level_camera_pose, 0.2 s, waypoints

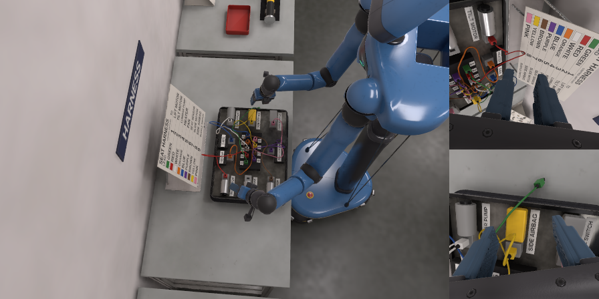R 98 1780 1044, -19 97 16, 97 16 20, 69. L -24 1634 542, -52 68 51, -75 -65 10, 28. Base. Camera 1986, -4 91 40, 100 4 0
R524945511481597516597516520069 L494909386448568551425435510028 B500500500

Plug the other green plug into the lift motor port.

R528952523485594532598509519069 L494909386448568552425435510028 B500501500
